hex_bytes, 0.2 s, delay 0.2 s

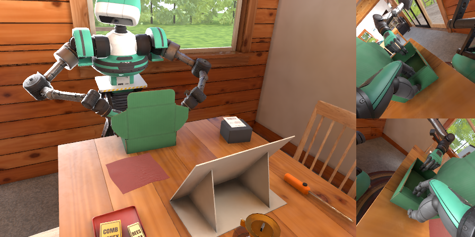R -230 549 966, 10 99 2, 94 -11 33, 43, tips 15 19 124, 24 76 125, 6 77 125, -10 40 66, -21 40 60. L -24 564 1043, -15 99 -5, 95 16 27, 3, tips 17 -37 123, 21 -56 124, 6 -55 123, -11 -44 56, -22 -42 51. Base. Camera 607, 2 44 90, 100 -4 0

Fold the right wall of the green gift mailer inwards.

7FB810865A177FB80B915800800800800800800800800800800800800800800800800800800800800800FFF800800800800800800800800800800800800800800800800800800
